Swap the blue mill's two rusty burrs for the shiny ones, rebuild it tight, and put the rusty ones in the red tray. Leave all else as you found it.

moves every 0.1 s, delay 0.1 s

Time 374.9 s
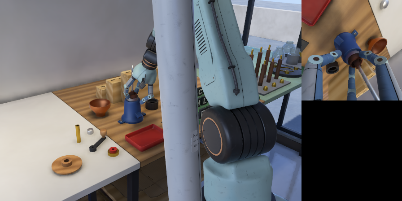C525 R485612504466591523425459551047t500463647i525514650m475514650e524497426

Ri489495499m511494498
Ri489495498
Rm511495497
Ri489496497m511496497
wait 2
R499499500
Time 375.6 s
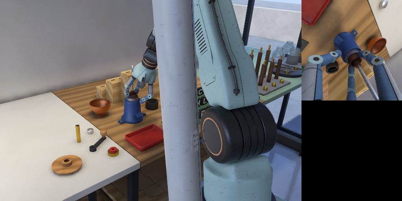C525 R485612504466591524425459551046t500462647i525513652m476513651e524497425

R498494501
R498486501
R499476501
R500463500
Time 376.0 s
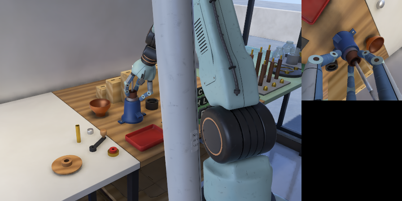C525 R484606504466591523425459551044t500462647i525511651m476511651e525496423

R501451500
R501442500
R500441499
R501448499500498499500
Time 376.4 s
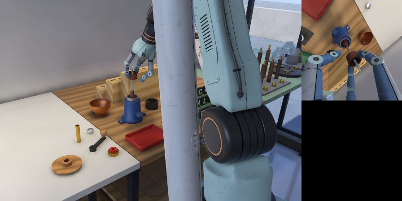C525 R485583504466591523425459551044t500462647i525511651m476510651e528490413

R502458497499495499500
R504479488499491499500
R507498479499487499500
R510517471499480498500
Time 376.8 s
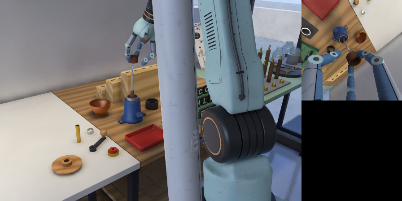C525 R486572499465592518418461542044t500462647i525511651m476510651e530488407

R512531466499473497500
R512540465499467496500
R511544465499462496500
R510547466499460495500
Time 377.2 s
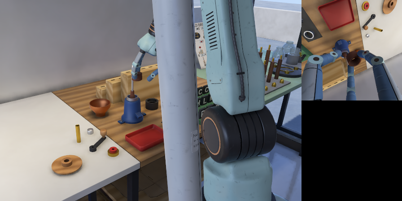C525 R491588483465594501406465499044t500462647i525511651m476510651e530488408

R509547467500461495500
R508549469501462495500
R506550471502465496500
R504548478502471497500
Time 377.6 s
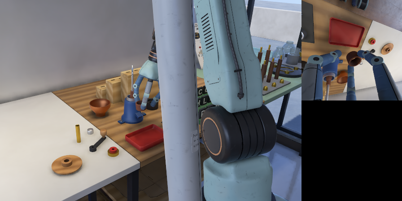C525 R495610469476596485419472449044t500462647i525511651m476510651e527491415

R503546484502477498500
R502535492501486499500
R501523497500494499500
R500511499
